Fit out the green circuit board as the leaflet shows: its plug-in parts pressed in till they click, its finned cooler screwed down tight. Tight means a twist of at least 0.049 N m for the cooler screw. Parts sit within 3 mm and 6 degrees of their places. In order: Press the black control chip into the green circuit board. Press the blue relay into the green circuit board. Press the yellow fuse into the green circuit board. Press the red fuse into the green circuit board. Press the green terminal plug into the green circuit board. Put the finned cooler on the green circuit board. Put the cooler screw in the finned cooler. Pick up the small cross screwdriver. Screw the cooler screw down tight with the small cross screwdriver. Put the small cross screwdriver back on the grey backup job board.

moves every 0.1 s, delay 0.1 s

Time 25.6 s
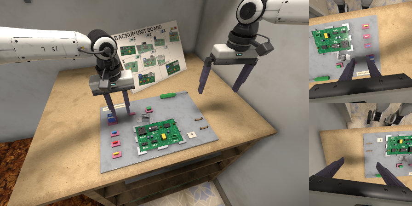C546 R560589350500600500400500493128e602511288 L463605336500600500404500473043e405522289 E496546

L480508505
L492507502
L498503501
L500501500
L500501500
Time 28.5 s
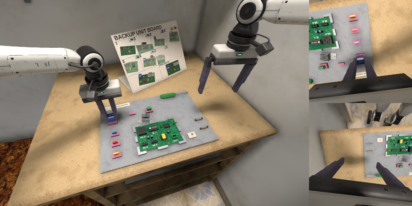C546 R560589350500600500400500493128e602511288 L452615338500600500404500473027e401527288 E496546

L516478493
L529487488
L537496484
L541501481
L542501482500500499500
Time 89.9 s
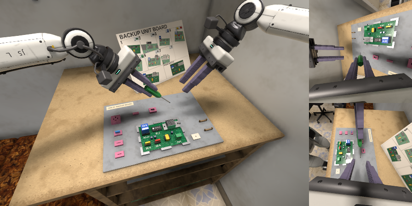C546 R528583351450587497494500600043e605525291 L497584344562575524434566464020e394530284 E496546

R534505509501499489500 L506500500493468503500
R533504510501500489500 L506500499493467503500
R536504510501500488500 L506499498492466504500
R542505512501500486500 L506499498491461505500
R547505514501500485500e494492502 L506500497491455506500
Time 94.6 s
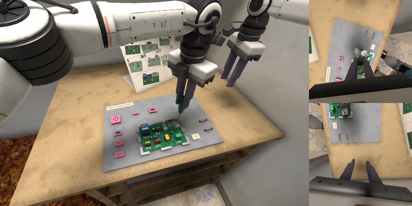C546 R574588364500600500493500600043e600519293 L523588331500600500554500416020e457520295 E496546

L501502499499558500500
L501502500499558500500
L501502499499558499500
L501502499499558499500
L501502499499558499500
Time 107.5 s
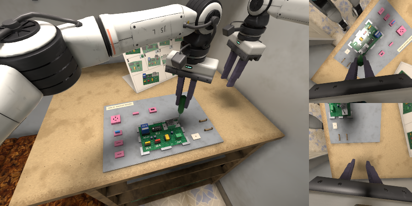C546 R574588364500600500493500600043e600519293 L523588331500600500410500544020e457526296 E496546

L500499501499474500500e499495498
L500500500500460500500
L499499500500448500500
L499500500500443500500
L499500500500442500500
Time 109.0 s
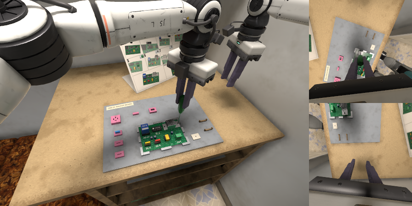C546 R574588364500600500493500600043e600519293 L523587331500600499573499432020e457520294 E496546

L500500500500441500500e502490497
L500500499500442501500
L501500499499442501500
L501500500499441500500
L500500501500441500500
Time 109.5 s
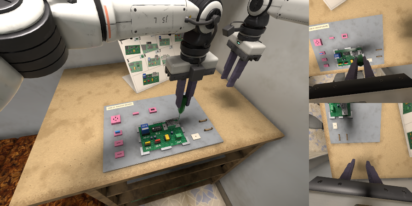C546 R574588364500600500493500600043e600519293 L523588331500600500593500536020e458516293 E496546

L500500501500446500500
L500502500500467500500
L500504500500492500500
L500503500500522500500
L500502499500545500500
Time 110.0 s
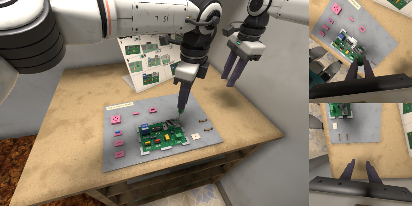C546 R574588364500600500493500600043e600519293 L523588331500600500545500589020e459514292 E496546

L500502499500555500500
L500502500500557499500
L499502500499557499500
L500502500500557499500
L500502500500557500500
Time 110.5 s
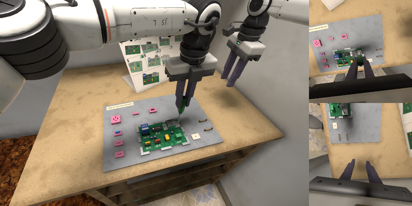C546 R574588364500600500493500600043e600519293 L523588331500600500599500513020e458518294 E496546

L500502500500557500500
L500502500500558499500
L500502500500558499500
L500502500500557499500
L500502500500557500500
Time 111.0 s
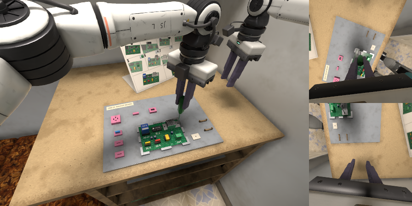C546 R574588364500600500493500600043e600519293 L523588331500600500559500419020e457521295 E496546

L500502500500557500500
L500502500500557499500
L500502500499558499500
L501502500499558500500
L501502500500557500500
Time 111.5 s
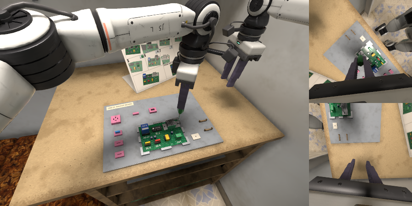C546 R574588364500600500493500600043e600519293 L523588331501600500457500410020e456524296 E496546

L501502500500557500500
L500502500500557499500
L500502500500557499500
L501502500500558500500
L501502500500554500500
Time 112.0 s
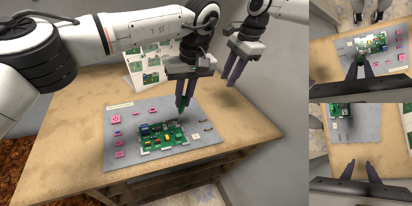C546 R574588364500600500493500600043e600519293 L523589331501600500400501495020e456526296 E496546

L501502500500533500500
L500502500500512500500
hold
hold
L500501500
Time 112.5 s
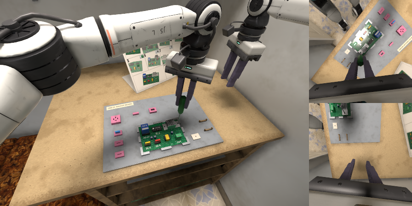C546 R574588364500600500493500600043e600519293 L523589331500600500410500545020e457526296 E496546

L500500500
L500498500499498500500
L500497500499495500500
L500497499500486500500
L500499499500475500500
L500500500500460500500
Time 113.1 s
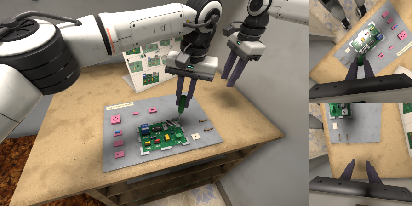C546 R574588364500600500493500600043e600519293 L523588331500600500404500529020e457526296 E496546

L499500501500447500500
L499500501500442500500e499493499
L500499500500442500500
L500499499500442500500
L500500499499442500500
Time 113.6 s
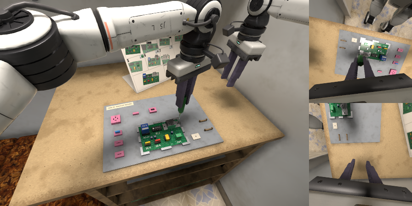C546 R574588364500600500493500600043e600519293 L523587331500600500424500434020e457523295 E496546

L499500500499441500500
L500500500500441500500
L500500500500442500500
L500500500500442500500
L500500500500441500500
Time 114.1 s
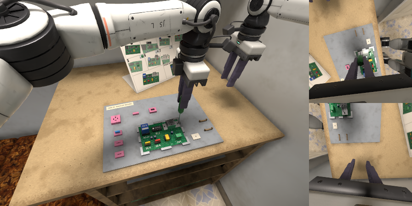C546 R574588364500600500493500600043e600519293 L523588331501600499526499403020e456521295 E496546

L500500499500441500500
L500500499499442500500
L500499500499442501500
L501499500500441501500
L501500500500441501500
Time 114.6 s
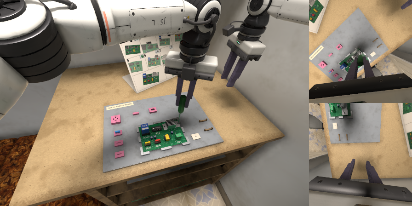C546 R574588364500600500493500600043e600519293 L523587331500600499598500481020e457519294 E496546

L501500499500442500500e503491497
L500500500500442500500
L500500500500441500500
L500501500500445500500
L500502500500466500500
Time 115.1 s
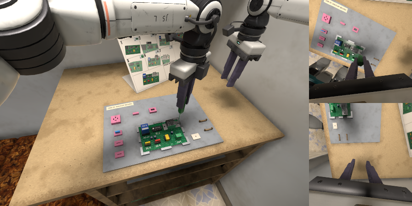C546 R574588364500600500493500600043e600519293 L523588331501600500560500580020e458515293 E496546

L500504500499493500500
L500504500499522500500
L500502499500545500500
L500502499500555500500
L500502500500557500500
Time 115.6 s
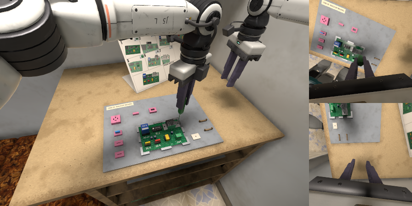C546 R574588364500600500493500600043e600519293 L523588331500600500578500562020e458516293 E496546

L500502500500557500500
L499502500500557499500
L499502500499557499500
L500502500499557500500
L500502500500557500500
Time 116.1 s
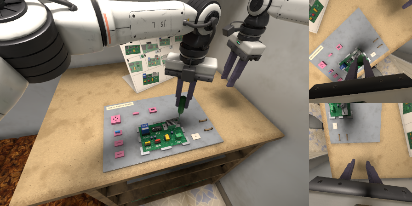C546 R574588364500600500493500600043e600519293 L523588331500600500592500461020e457519294 E496546

L500502500500558499500
L500502500500558499500
L500502500500557500500
L500502500500557500500
L500502500499557500500
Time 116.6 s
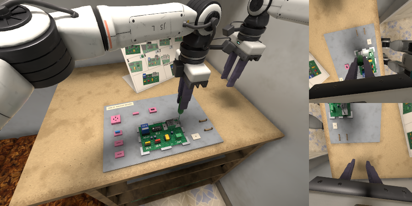C546 R574588364500600500493500600043e600519293 L523588331500600500509500400020e457522295 E496546

L500502501499557499500
L500502500499557499500
L501502500500557500500
L501502500500557500500
L501502500500557500500
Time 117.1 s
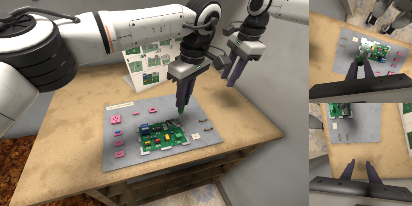C546 R574588364500600500493500600043e600519293 L523589331500600500417500445020e457524296 E496546

L500502500499557499500
L500502500499557499500
L501502500500553500500
L501502499500534500500
hold
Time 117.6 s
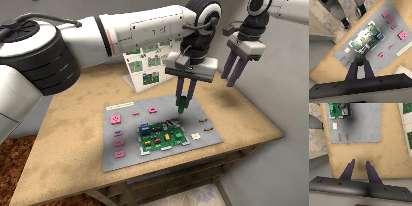C546 R574588364500600500493500600043e600519293 L523589331500600500409500540020e457526296 E496546

hold
L500502500
hold
L500501500
L500500500
L500498500499499500500
L500497500500495500500
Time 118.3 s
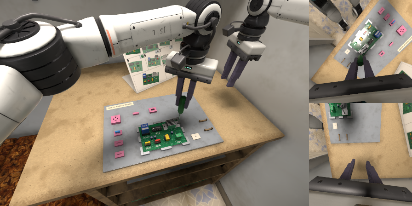C546 R574588364500600500493500600043e600519293 L523589331500600500410500545020e457526296 E496546

L500497499500485500500
L500499500500474500500
L499500500500460500500
L499500500500448500500e498492499
L499499500500443500500
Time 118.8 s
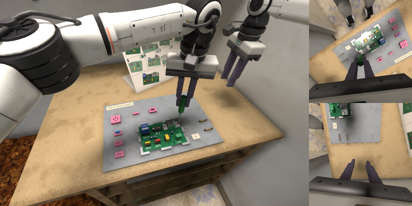C546 R574588364500600500493500600043e600519293 L523588331500600500400500506020e457526296 E496546

L500499500499442500500
L500500500499441500500
L500500500500441500500
L500500499500442500500
L500500500500442500500
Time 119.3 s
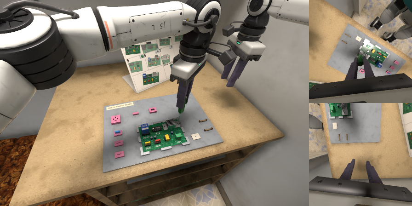C546 R574588364500600500493500600043e600519293 L523588331500600499451500413020e457523295 E496546

L500500500500441500500
L500500499500441500500
L500499500500442500500
L500500500500442500500
L500500499499441500500
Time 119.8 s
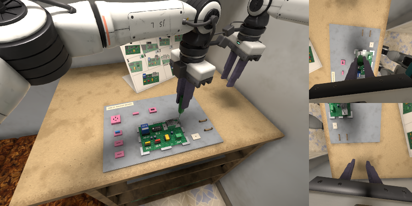C546 R574588364500600500493500600043e600519293 L523588331501600500556500417020e456520295 E496546

L501500499499441500500
L501500500500442501500
L501500500500442501500
L500500500500441500500
L500499500500441500500
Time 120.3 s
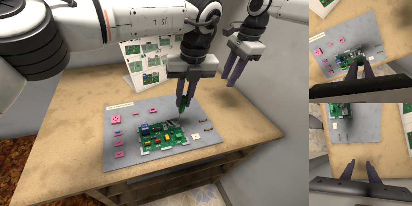C546 R574588364500600500493500600043e600519293 L523588331500600500599500515020e458518294 E496546

L500499500499442500500
L501500500499446500500
L500503501500466501500
L500505500500492500500
L500504500500522500500
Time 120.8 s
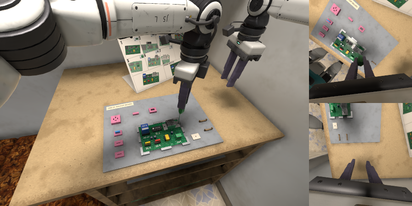C546 R574588364500600500493500600043e600519293 L523588331500600500545500590020e459515293 E496546

L500502500500545500500e499503501
L500502500500555500500
L499502500500557500500
L499502500500557499500
L499502500500557499500
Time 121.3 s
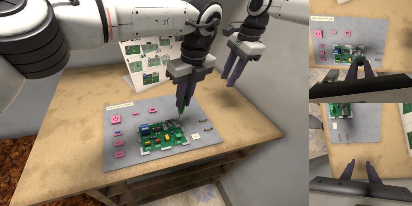C546 R574588364500600500493500600043e600519293 L523589331500600500594500534020e458517293 E496546

L500502500500558500500
L500502500500558500500
L500502500500557500500
L500502500500557499500
L500502500500558499500
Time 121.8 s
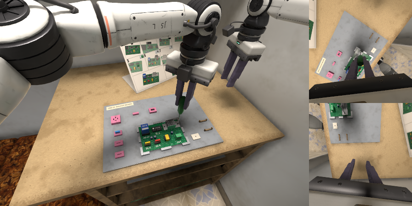C546 R574588364500600500493500600043e600519293 L523589331500600500575500434020e457520295 E496546

L500502500500558500500
L500502500499557500500
L500502501499557500500
L500502500500557499500
L500502500500557499500
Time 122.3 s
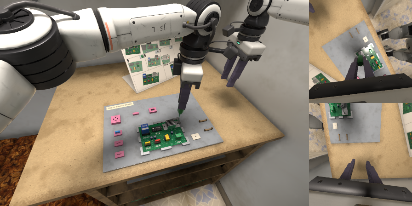C546 R574588364500600500493500600043e600519293 L523589331500600500477500403020e457523295 E496546

L501502500499558500500
L501502500499558500500
L501502499500557500500
L500502499500557499500
L500502500499557499500
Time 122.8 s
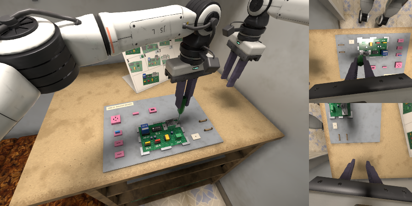C546 R574588364500600500493500600043e600519293 L523589331500600500403500474020e457525296 E496546

L501502500499553500500
L501502499500534500500
L500502499500513500500
hold
hold
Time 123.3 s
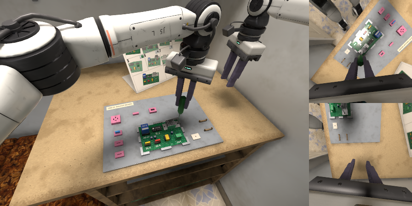C546 R574588364500600500493500600043e600519293 L523589331500600500411500545020e457526296 E496546

L500501500
L500500500
L500498499500498500500
L500497499500495500500
L500497500499486500500
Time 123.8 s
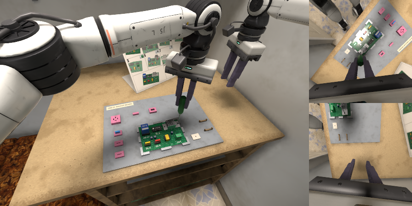C546 R574588364500600500493500600043e600519293 L523588331500600500410500543020e457526296 E496546

L500499500499474500500
L500500500500459500500
L499500500500448500500
L499499500500443500500e499493499
L500499500500442500500
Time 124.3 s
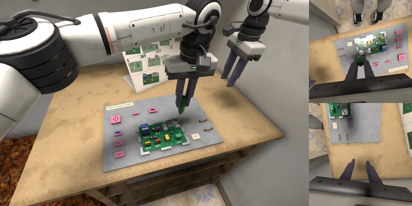C546 R574588364500600500493500600043e600519293 L523588331500600500404500474020e457525296 E496546

L500500500500442500500
L500500500500441500500
L499500500500441500500
L500500499499442500500
L500500500499442500500
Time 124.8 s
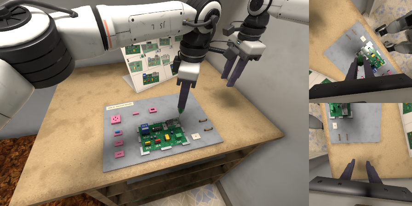C546 R574587364500600500493500600043e600519293 L523588331500600500482500402020e456522295 E496546

L500500500500441500500
L500500500500441500500
L500499500500442500500
L501500499500442501500
L501500499500441501500
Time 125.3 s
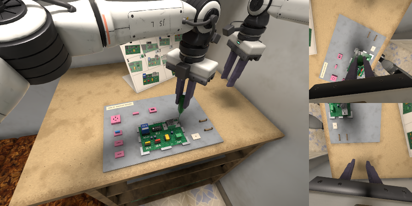C546 R574587364500600500493500600043e600519293 L523588331501600500580499440020e457520295 E496546

L500500500500441500500
L500500500500442500500e502491497
L500500500499442500500
L501499500500441500500
L501500500500441500500
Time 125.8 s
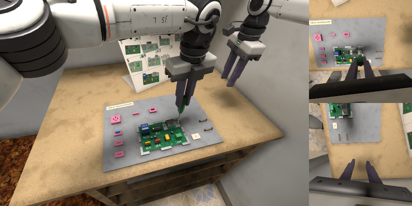C546 R574588364500600500493500600043e600519293 L523588331501600500588500547020e458516293 E496546

L500500500499446501500
L500502500499466500500
L500505500500492500500
L500504500500522500500
L500502499500545500500
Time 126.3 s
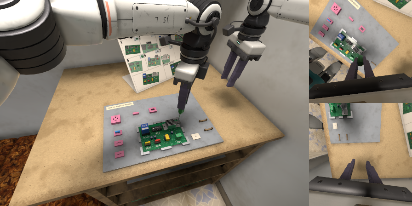C546 R574587364500600500493500600043e600519293 L523589331500600500549500587020e459514292 E496546

L500502499500555500500
L499502500499557499500
L499502500499557499500
L500502500500558499500
L500502499500558500500
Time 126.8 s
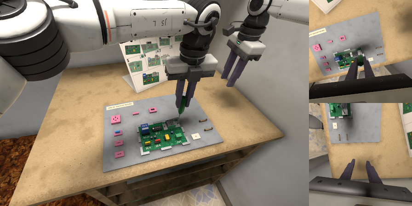C546 R574587364500600500493500600043e600519293 L523589331500600500600500503020e458518294 E496546

L500502500500557500500
L500502500500557499500
L500502500500557499500
L500502500500558499500
L500502500500558499500
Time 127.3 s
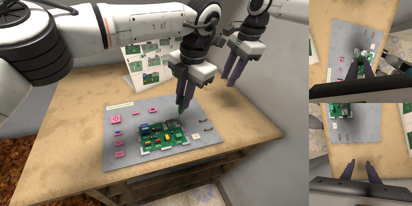C546 R574587364500600500493500600043e600519293 L523589331500600500550500413020e457521295 E496546

L500502500499557500500
L501502500499557500500
L500502500500558499500
L500502500500558499500
L501502500499557500500
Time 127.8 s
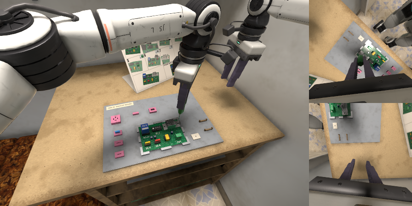C546 R574587364500600500493500600043e600519293 L522589331500600500447501415020e456524296 E496546

L501502500499557500500
L501502500500558500500
L500502499500558499500
L501502499499558499500
L501502500499558500500
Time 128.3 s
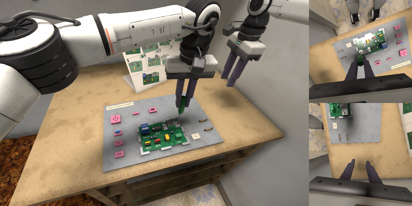C546 R574587364500600500493500600043e600519293 L523589331501600500400501506020e456526296 E496546

L501502499500558500500
L500502499500554500500
L500502499500535500500
hold
L500502500499504500500
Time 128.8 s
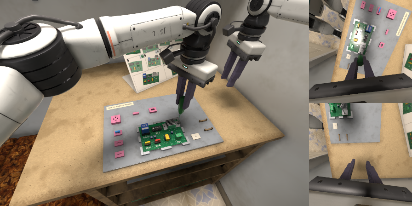C546 R574587364500600500493500600043e600519293 L523589331500600500436500577020e457527296 E496546

hold
hold
L500501499500496500500
R499500500500500501500 L500499499500490500500
R489499497500500504500 L500496500499492500500
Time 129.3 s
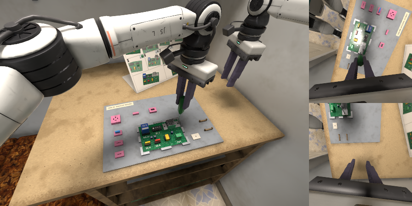C546 R574587364500600500493500600043e600519293 L523589331500600500433500574020e457527296 E496546

R476498493499500508500 L500491500
R461496489499500512500 L500484500500499500500
R449495485499500516500e507502496 L498479500500498498500
R444494484499500518500e507503496 L488483504497490491500
R444493484499500519500e506506497 L477491509493481482500e442505510
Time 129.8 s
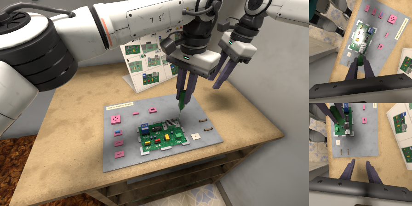C546 R555586358479598499493500600043e602520292 L522581331503600499427503569020e456524296 E496546

R442493484498500519500e506509498 L467500513490473474500
R442493484498500519500e504511500 L462505515488468470500
R444492484499500519500e503512501 L460508516487467469500
R445492484499500519500e503511500 L462507517488469470500
R446492484499500519500 L469505514491475476500
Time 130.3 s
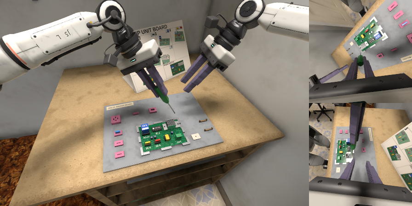C546 R524582349447585497493500600043e605525291 L503583339554584497418554517020e415537295 E496546

R448494485499500518500 L477503510493482484500
R459503490499500512500 L489501506496490492500
R469512495499500506500 L497501502
R476517497
R481517498
